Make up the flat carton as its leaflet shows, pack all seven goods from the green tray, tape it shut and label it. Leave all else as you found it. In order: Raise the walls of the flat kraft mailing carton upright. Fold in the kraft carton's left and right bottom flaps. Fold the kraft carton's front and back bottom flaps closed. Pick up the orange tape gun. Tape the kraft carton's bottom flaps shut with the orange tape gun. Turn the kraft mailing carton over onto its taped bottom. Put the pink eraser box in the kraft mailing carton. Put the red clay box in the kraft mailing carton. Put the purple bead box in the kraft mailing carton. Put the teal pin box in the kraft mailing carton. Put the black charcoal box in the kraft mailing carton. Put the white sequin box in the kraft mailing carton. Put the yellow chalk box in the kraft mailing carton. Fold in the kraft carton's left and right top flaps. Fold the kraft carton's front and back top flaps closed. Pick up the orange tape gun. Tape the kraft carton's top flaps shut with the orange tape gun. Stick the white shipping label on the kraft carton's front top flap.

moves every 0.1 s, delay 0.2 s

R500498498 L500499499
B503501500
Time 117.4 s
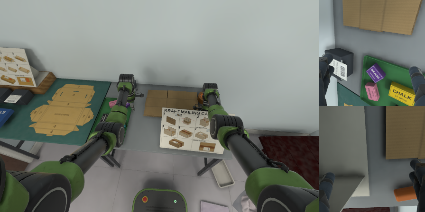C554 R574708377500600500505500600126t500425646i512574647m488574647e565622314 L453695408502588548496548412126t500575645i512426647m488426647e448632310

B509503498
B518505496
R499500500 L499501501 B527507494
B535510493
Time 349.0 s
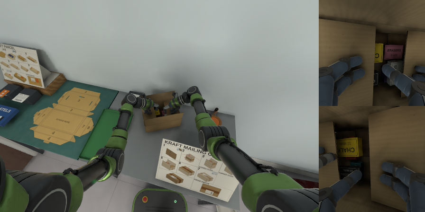C554 R516704389464593508590533528032t500474646i512525647m488520645e554631306 L487703390529593524593467516031t500526646i512475646m488481645e449647287

Lm500494502
Rm500506502 Lm500493502
Rm500506502 Lm500492502
R505493500t500493500i500507500m500515502 L494494497m500491502
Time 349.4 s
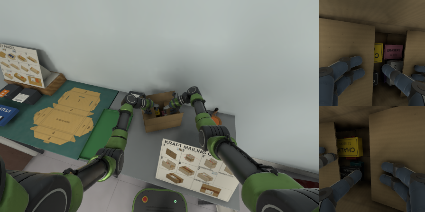C554 R515704389463593508590533528032t500474646i512525647m488521645e554630307 L487704390529592524593466516031t500526646i512475646m488481645e448647287

R516478502t500485500i500515500m500526501 L483478494m500490502
R524466504t500478500i500523500m500538499 L473461492m500490502
R524463504500500499500t500474500i500527500m500546496 L468448491501501500500m500491502
R517468503500500498500t500472500i500527500m500549491 L469443491503504502500
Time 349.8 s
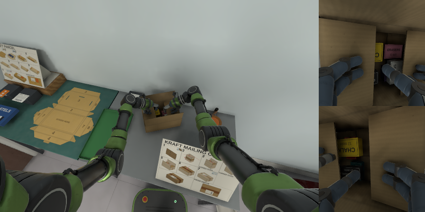C554 R517702389463593508590533528044t500468646i512530647m488528646e555631306 L486702389529592524593466516033t500526646i512475646m488478646e448648287

R509475503500500497500t500472499i500528499m500530495 L473445492507509505500m500501500
R501482502500500497500t500481499m500507501 L479454493514518510500m500504499
R496487502501500496500m500494505 L485466493522528516500m500505499
R493489501501501496500t500497500m500491505 L492478494529536521500
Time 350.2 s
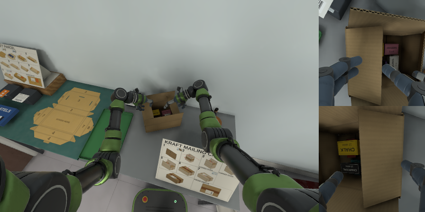C554 R523692391465593508591532528119t500435646i512563648m488581641e557632305 L477685387529592526594467512037t500526646i512475646m488470648e445649284

R491490501501501496500t500499500 L496488494533543524500
R491491500501501496500 L499494494535546526500
R490492500501501496500 L500498494535549527500
R490493500501501495500 L501500495534550527500
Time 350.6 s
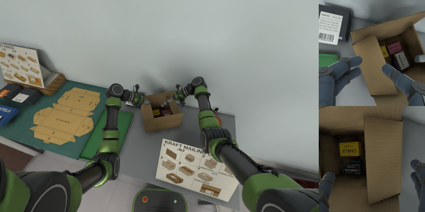C554 R521688391469595509592527527126t500425645i512574646m488575646e555632304 L472676385522586546594495465035t500526646i512475646m488474647e445650281

R490493500501501495500 L501500496532551528500
R490494500501501495500 L501501496531551529500
R489494500501500496500 L501501495530551529500
R489494500501500496500 L501501495529552530500
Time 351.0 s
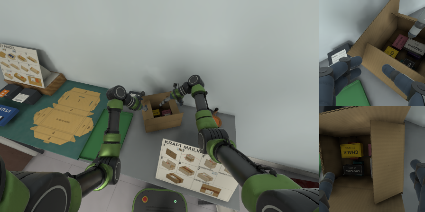C554 R518686392474596510594523527126t500425645i512574646m488574646e553633304 L472676385526574561564535431035t500526646i512475646m488474647e446651279

R490493500501501496500 L501500495528552530500
R489493500501501496500 L501499495527553531500
R490494499501501496500 L501499495525553531500
R490494499501501496500 L500499495524553532500
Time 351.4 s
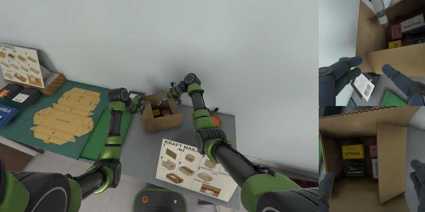C554 R515684392479597511595518526126t500425645i512574646m488574646e551633304 L473676384540564566504570429035t500526646i512475646m488474647e447652276

R490494500501501495500 L500498495524553532500
R489494500501501495500 L500497495523553533500
R489494500501501496500 L500496495522552533500
R490494499502501496500 L501496495521552533500
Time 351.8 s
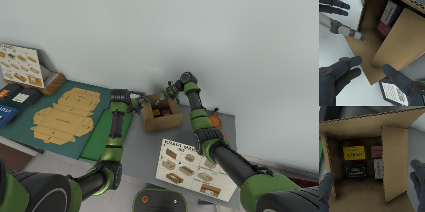C554 R512682393483598512596513525126t500425645i512574646m488574646e548633304 L473676383554563555445576466035t500526646i512475646m488474647e447652275

R490494499502501496500 L501496495520551533500
R491494499 L501496496518550533500
R491494499501501497500 L502496496517548532500
R491495498501500497500 L502496496516546531500
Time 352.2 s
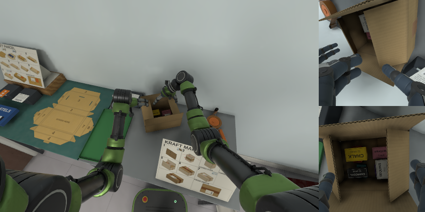C554 R509681393488598514597508524126t500425645i512574646m488574646e546633304 L473675381557573538418552524035t500526646i512475646m488474647e448653274

R492495498501500496500 L502497496515543530500
R492495498501500497500 L502497496514540528500
R493495498501501497500 L503497497512536527500
R493496499 L503497497511533525500
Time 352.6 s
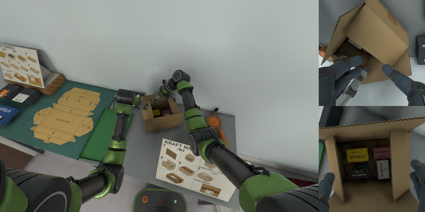C554 R505679393493599515597504524126t500425645i512574646m488574646e543632303 L474674380543587524435512575035t500526646i512475646m488474647e450653272

R494497499501501498500 L503497498510530523500
R495497499501500498500 L503498498508524519500
L502499498505516512500
hold
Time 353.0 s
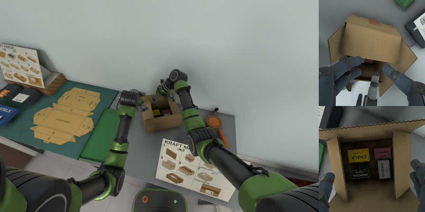C554 R503678393495599516597501523126t500425645i512574646m488574646e542632303 L474674379528593522463490592035t500526646i512475646m488474647e450653271

hold
hold
hold
R497514497500501500500 L500499499t500503500i500497500m500497500
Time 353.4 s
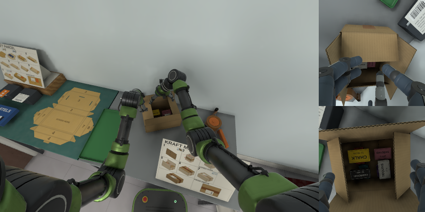C554 R503678393496599517597500523126t500425645i512574646m488574646e541632303 L475674379521595522477483596035t500526646i512475646m488474647e451654270

R495530497 Lt500512500i500488500m500489500
R495544496 Lt500520500i500480500m500481500
R497547498 Lt500525500i500474500m500475500
R501546500 Lt500527500i500472500m500472500
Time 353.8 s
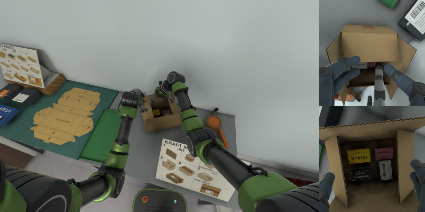C554 R501685392497599517597500523126t500425645i512574646m488574646e541632303 L474673379521595522477483596053t500536646i512466647m488466647e450654270

R504543502 Lt500527499i500474500m500474499
R506538504 Lt500528497i500472497m500476498
R507533505 L501501499t500528491i500472491m500472491
R506523503 L504509500t500528485i500471485m500470485
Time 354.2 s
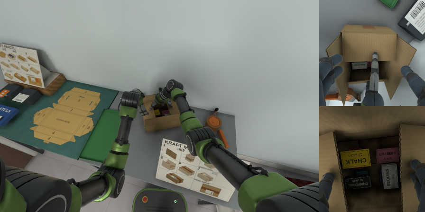C554 R502698393496599517597500523126t500424645i512574646m488575646e541632304 L474673379521595522477483596111t500565646i512437647m488437647e451654270

Rm500498501 L507518501t500525483i500474484m500472483
L508525502500501500500
Rt500502501 L507528502m500490493
Rt500503501 L505528501
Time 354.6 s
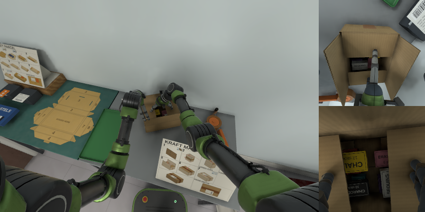C554 R503704395497599517597500523126t500423645i512574646m488574646e541629307 L476677380521595522477483596126t500598631i512403633m488404633e451654270

Rt500503502 L503526501
Rt500504502m500499501 L500519509
L499511517
L497504522
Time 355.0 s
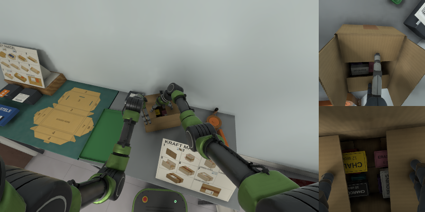C554 R503705395497599517597499523126t500423645i512574646m488574646e541629307 L477686381521595522478483596126t500602627i512398629m488398629e451654269

Rt500504501 L497503521500500500500
L498506515496500499500
L499510508492500498500
Rt500504502 L500512504488500497500i500502502
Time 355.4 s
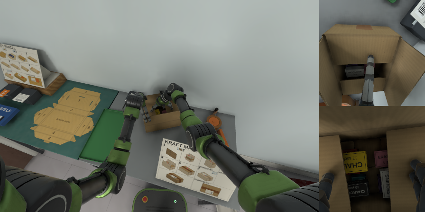C554 R503705395497599517597499523126t500424645i512574646m488574647e541628308 L476688387522595520478485596126t500602627i512396627m488398629e451652275

L500515501487500497500i500503502
L501517498490500498500
Rm500498500 L502520494i500504503
L502523492
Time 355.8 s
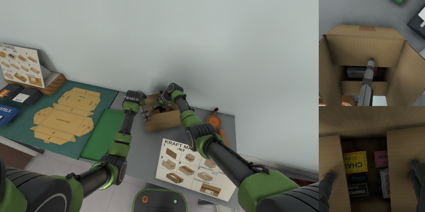C554 R503705395497598517597499522126t500425646i512574646m488574647e541628308 L476691388525597507478498598126t500602627i512397628m488398629e452650282

L502526492
L501527494
R501502499 L501529495t500501499
L501530495
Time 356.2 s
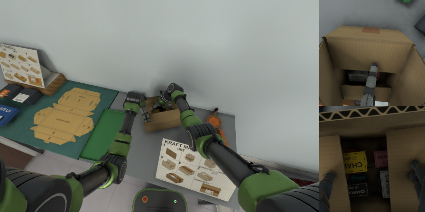C554 R503705395497598517597499523126t500425646i512574646m488574646e541628308 L476696387525597506478500598126t500603627i512399629m488398629e452650282

Rm500498501 L501534495i500499500
L501532496i500499499
L501530497
L502522497t500502499i500501501
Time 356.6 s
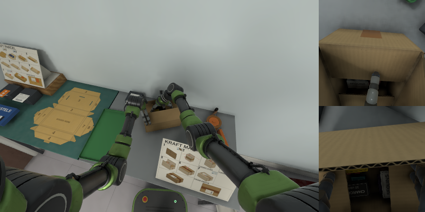C554 R503705395497598517597499523126t500426646i512574646m488575646e541628308 L476704386525597506479499598126t500602627i512397628m488398629e452651281

L502516497i500499499
Rt500502500 L501509498500499500500t500501499
L501508498
hold
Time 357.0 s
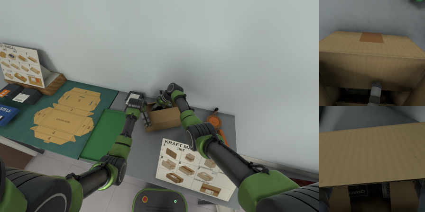C554 R503705395497598517597499523126t500426646i512574646m488574646e541628308 L476708386525597506478500598126t500605626i512397628m488398629e452650281

Rt500501501m500497502 Lt500499500m500499499
R502492498t500509500i500491500m500490501
R502474495t500513500i500487500m500487500
R503457492i500488500
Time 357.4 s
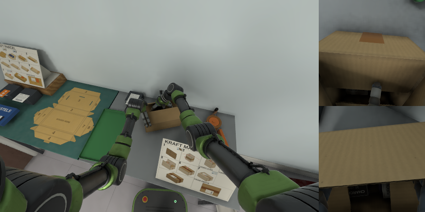C554 R503705395497598517597499523126t500425645i512574646m488574647e541628308 L476708386525597505478500598126t500602627i512397628m488398629e452650281

R503445490t500504500i500496500m500495500 Lt500504497
R504449491499509501500t500503500i500497500m500496500 Li500501501
R505463494496524501500t500512501i500491501m500492501 Lt500504496
R506479497492540502500t500503500i500498500m500497500 Lt500502498m500498499
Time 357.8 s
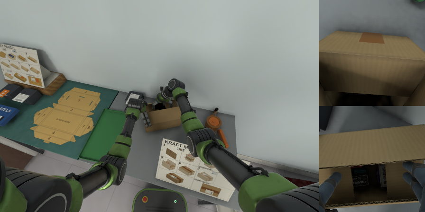C554 R504690393497598517598500521107t500437646i512561647m488562647e542634302 L476708386525597505478501598126t500603626i512397628m488398629e451650281

R507490501490551503500t500508501i500494501m500494501
R507496502489557503500t500496499i500503499m500502499 Lm500499499
R508498503490559503500 Li500502502
R506505502492550503500t500495499 Li500503502
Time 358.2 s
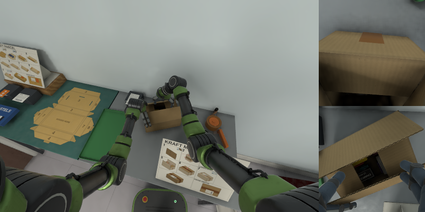C554 R506685392501600509598501480094t500444646i512556647m488556647e543636300 L476709386525597505478500598126t500603626i512396627m488396627e452650281

R504516501495532502500 Lm500501501
R502526500 Li500504503
R501532500 Lt500501499
R500534500500502500500
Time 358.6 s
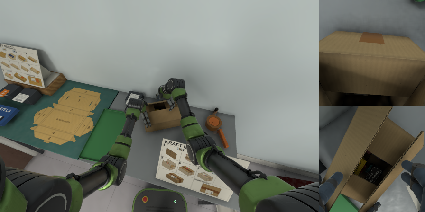C554 R508687393500600500576500435101t500440645i512559646m488559646e542637297 L476709386525597505478501598126t500604626i512397628m488397628e452650281

R500536500
R501538498i500495502
R501539496t500503501i500493502 Lt500500499
R502534496t500505502i500492503 Lt500499500
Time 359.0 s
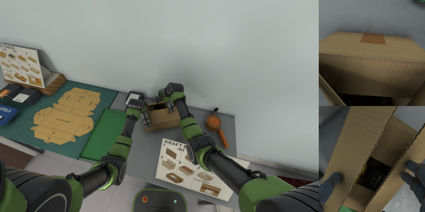C554 R507696394500600500574500432108t500436644i512564645m488559646e542637298 L476710386525597505478501598126t500604626i512397628m488397628e452650281

Rt500506502i500491503
Rt500506502i500492503 Lt500503498
R501513496t500506502i500492502
Ri500492502m500500501 Lt500503497
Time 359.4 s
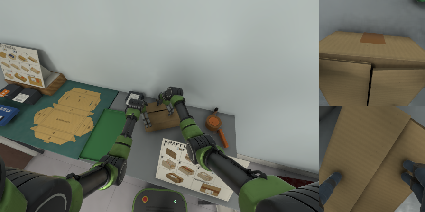C554 R507703394500600501574501433105t500438645i512561646m488559646e542637299 L476710386525597505478501597126t500601628i512397628m488397628e452650281

Rt500506502i500491502 Lt500500499
Rm500500501 Lt500499500
R502509496499500500500i500490502 L500499501
R502499496t500507501 L500488500t500503498i500504503
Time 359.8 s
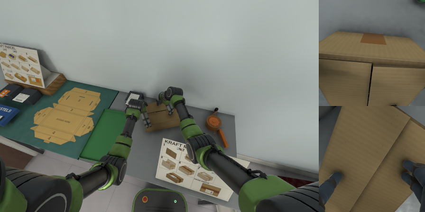C554 R507703394500600501574501433105t500438646i512561647m488559646e542637299 L476710386525597505478501597126t500601628i512397628m488397628e452650281

R502487496i500490501 L501475500
R502474496i500490501 L501461500
R501463496 L501452499i500501500
R501456496 L500448498t500499500i500498498
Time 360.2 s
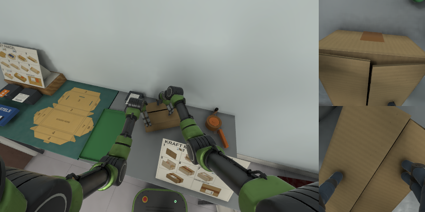C554 R508699393500600500574500433100t500441646i512557647m488559647e542637297 L477704385525597506478500597126t500604626i512401631m488397628e452651279

R500454497i500496500 L500448497i500497498
R500466498t500500499 L500462498
Rt500496499i500503499 Li500497498
Rt500495499i500506499
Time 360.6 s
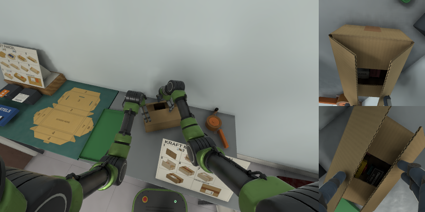C554 R508687392500600500574500433093t500445647i512552648m488559647e542638296 L476689385525597506478500597126t500601628i512399630m488397628e452650280

Ri500507499
R501498499 Lt500503498
hold
R501496498 L500497499
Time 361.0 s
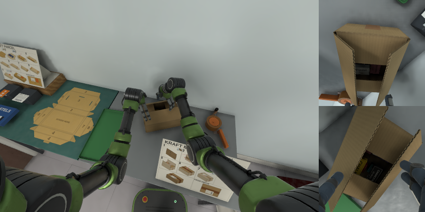C554 R508685392500600500574500433100t500441646i512557647m488559647e542638296 L477686385525597506478500597126t500600629i512398628m488397628e452650281

R500491499e500490502 L500491499e500491502
R500482499e500481502 L500482499e500482502
R500473499e499473503 L500472499e500474502
R500467498e500470503 L500466498e500471503
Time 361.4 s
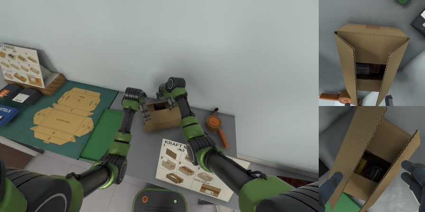C554 R508684392500600500574500433101t500440645i512558646m488559647e542638296 L476686385525597506478500597126t500603627i512398628m488397628e452650281

R500467498e500470502 L500467498e500471503
R500469499e500470502 L501470499e500471503
R500472499e500470502 L501473499e500471502
R500477499e500470502 L501477499e500471501
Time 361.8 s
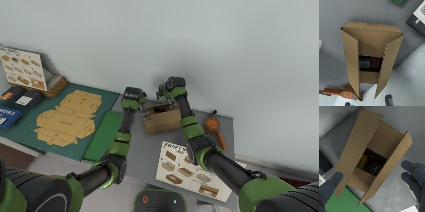C554 R508683392500600500574500433101t500440645i512558646m488559647e542637297 L476684385525597506478500597126t500603627i512398628m488397628e452650281

R501485499e500478501 L500485499e500479501
hold
hold
hold
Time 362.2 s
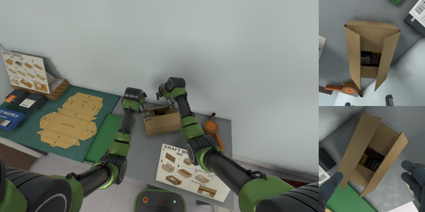C554 R508684392500600500574500433101t500440645i512558646m488559647e542638297 L477686385525597506478500597126t500603627i512398628m488397628e452651281

hold
R508501497502492497500t500508500i500492500m500494500 Lt500491506i500509506m500509506
R516503495503484493500t500512500i500488500m500489500 Lt500487509i500514508m500514508
R524506492504476490500t500512500i500488500m500489500 Li500513508
R528506492504472489500t500512500i500488500m500489500 Lt500489508i500511508m500511507
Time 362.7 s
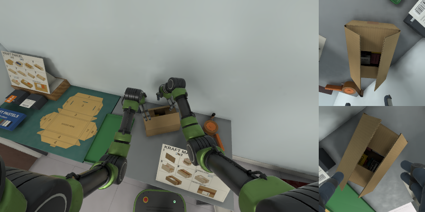C554 R509685392502600501577499436095t500444646i512555646m488556647e542638296 L476686385525597506478500597126t500599630i512402631m488401631e452650281

R531508491505470489500t500512500i500488500m500489500 Lt500488508i500512508m500512508
R534508491505467488500t500512500i500488500m500489500 Lt500487508i500512508
R537510490505465487500t500505500i500495500m500489500 Lt500487507i500514507m500512507
R539511489504462486500t500504500i500495500m500495500 Lt500488504i500512504m500511505
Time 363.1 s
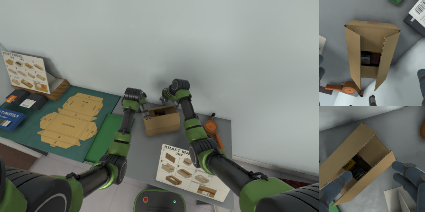C554 R518687390512599508592492461066t500459646i512540646m488543647e544639294 L476686385525597506478500597126t500585640i512416641m488416641e452650281

R541512489504460486500t500501500i500499500m500500499 Lt500490502i500512502m500511503
R543512488503459486500t500506499i500495499m500498499 Lt500488501i500511501m500509502
R544514487503458486500t500501500i500499500m500499500 Lt500487500i500513500m500513500
R544515487502456486500t500505499i500496500m500495500 Lt500489500i500511500m500512500
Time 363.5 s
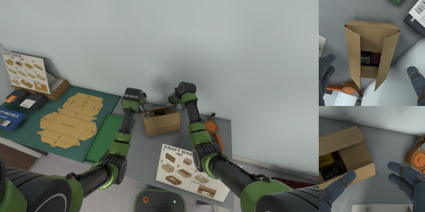C554 R531691387521596520598478501055t500464646i512535647m488537647e548642291 L476686385525597506478500597123t500570645i512432646m488429646e452650281

R544516486501455486500t500499500i500501500m500498500 Lt500496500i500505500m500510500
R544516486501455486500i500501500m500499500 Lt500497500i500503500
R544518485500455486500 Lt500495501i500504501m500503501
R543519484500455486500 Lt500498500i500501500m500501500
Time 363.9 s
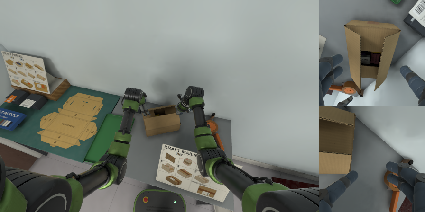C554 R545696384523591534581463545049t500467645i512533646m488533646e552645287 L476686385525597506478500597100t500559646i512443646m488442647e452650281

R542520483498454486500 Lt500496500i500504500m500504500
R541520482498454486500 Lt500501500i500499500m500500499
R540520482497454486500 Lt500501500m500499500
R539520481496454486500
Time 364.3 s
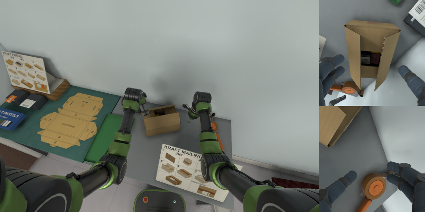C554 R561703379515588545538453580051t500465645i512534646m488533646e557648281 L476686385525597506478500597092t500555646i512446647m488446647e452650281

R539518481495454486500 Lm500499500
R539518480494455486500
R538517480493455486500
R538517480492455486500
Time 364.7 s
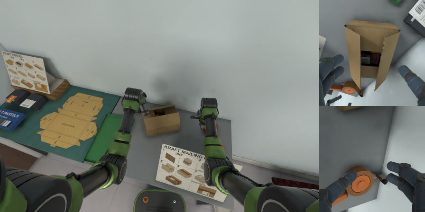C554 R574709374505589546487455588051t500465645i512534646m488533646e559650277 L476686385525597506478500597096t500556646i512444647m488444647e451650281

R536516480491456487500
R536515481491456487500
R534513481491457488500
R533513481490459488500
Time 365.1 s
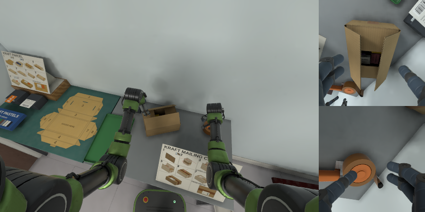C554 R585715368497592539440467573051t500465645i512534646m488533646e561651274 L476686385525597506478500597095t500556646i512444647m488444647e451650281

R531512481490461489500
R530511483490462490500
R528510484490465490500
R526510485491467491500
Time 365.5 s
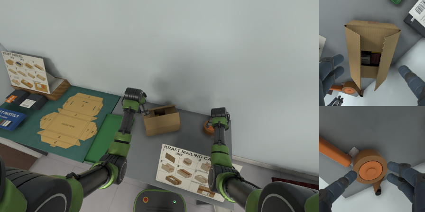C554 R595719363494596528413481546051t500465645i512534646m488533646e563651272 L476686385525597506478500597095t500556646i512444647m488444647e451650281

R523509486491470491500
R521508487492472492500
R519507488492474493500
R517506489493477494500
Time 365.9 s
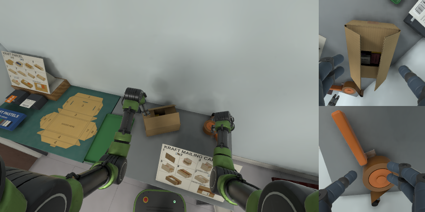C554 R604722358495599514401494509051t500465645i512534646m488533646e564652269 L476686385525597506478500597095t500556646i512444647m488444647e451650281

R511504492495484495500
hold
R502500498
hold
